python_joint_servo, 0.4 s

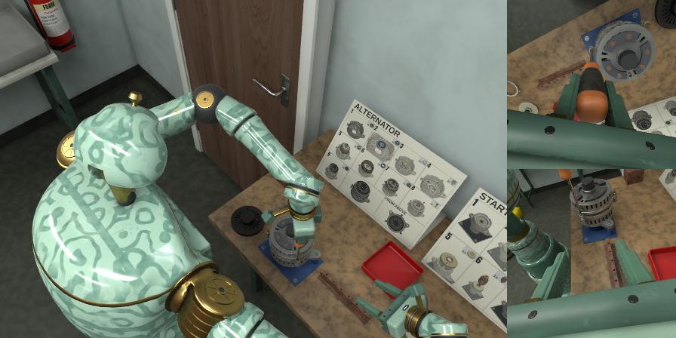R joints 60 74 -80 75 -58 95 -139, 394 -376 223, -2 88 -48, 100 2 -1, 60. L joints 111 -19 -111 75 -90 82 -154, 360 -160 274, 3 0 -100, 61 79 2, 29. Torso joints 462. Base. Camera -71 -521 1283, 38 47 -80, 76 -65 -3
right.servo_j([1.042, 1.296, -1.394, 1.316, -1.018, 1.658, -2.421])
right.gripper.move(0.060)
left.servo_j([1.931, -0.337, -1.941, 1.311, -1.578, 1.429, -2.684])
left.gripper.move(0.029)
torso.move(0.462)
base.move(0.000, 0.000, 0.000)

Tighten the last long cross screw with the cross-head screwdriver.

left.servo_j([1.937, -0.335, -1.935, 1.309, -1.572, 1.435, -2.687])
left.gripper.move(0.000)
